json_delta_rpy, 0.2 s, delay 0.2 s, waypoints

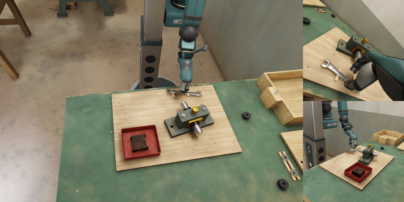R 32 -434 63, 1 -1 -100, -12 -99 1, 35, tips 15 20 125, 21 70 126, 4 70 126. Base. Camera -180 -971 725, 8 57 -82, 100 -4 7

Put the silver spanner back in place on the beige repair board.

{"arm": {"position": {"x": 8.6, "y": -1.2, "z": 0.3}, "rotation": {"roll": 0.0, "pitch": -0.2, "yaw": 0.1}, "grip": 0.34, "thumb": {"thumb_x": 0.0, "thumb_y": 2.9, "thumb_z": -0.1}, "index": {"index_x": 0.0, "index_y": 0.2, "index_z": -0.6}, "middle": {"middle_x": 0.0, "middle_y": 0.2, "middle_z": -1.0}}, "base": {"forward": -0.6, "left": 0.0, "turn_left": 0.0}}
